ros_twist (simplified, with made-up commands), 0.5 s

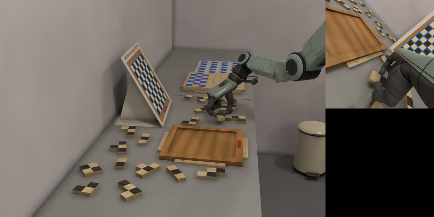R 419 -509 32, 3 1 -100, 97 25 4, 12, tips 22 35 129, 24 77 131, 8 54 76, -14 51 68. Base. Camera 693 1118 660, -2 -94 -34, -100 2 0

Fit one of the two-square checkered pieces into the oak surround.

twist: {linear: {x: 0.019, y: 0.026, z: 0.022}, angular: {x: 0.00, y: 0.00, z: -0.05}}
gripper: {position: 0.000}
thumb: {thumb_x: 0.000, thumb_y: 0.000, thumb_z: 0.000}
index: {index_x: 0.000, index_y: 0.000, index_z: 0.000}
middle: {middle_x: 0.000, middle_y: 0.000, middle_z: 0.000}
ring: {ring_x: 0.000, ring_y: 0.000, ring_z: 0.000}
cmd_vel: {linear: {x: 0.000, y: 0.000}, angular: {z: 0.000}}
